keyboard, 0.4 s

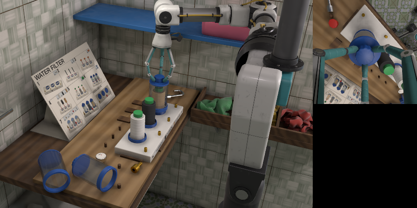R 47 709 1458, -1 100 -2, -10 -2 -99, 37, tips 0 -24 198, 20 13 199, -23 13 199. Base. Camera 1702, 2 50 87, 100 -5 0

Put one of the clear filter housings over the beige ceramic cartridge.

> d1 f5 w1 x15
